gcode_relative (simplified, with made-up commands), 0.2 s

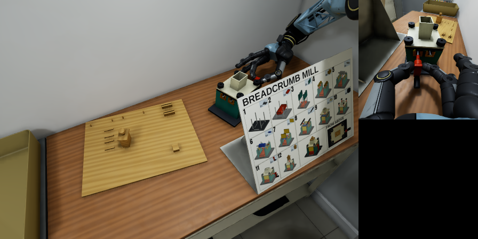R 722 -275 101, -22 87 -45, 97 25 2, 14, tips 0 -20 175, 30 95 176, 0 17 177, -30 95 176. Base. Camera 220 311 653, 62 -25 -74, -45 -89 -8

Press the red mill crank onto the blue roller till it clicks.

G91 G1 X0.3 Y0.8 Z0.4 A-0.3 B0.0 C0.1 S0.2
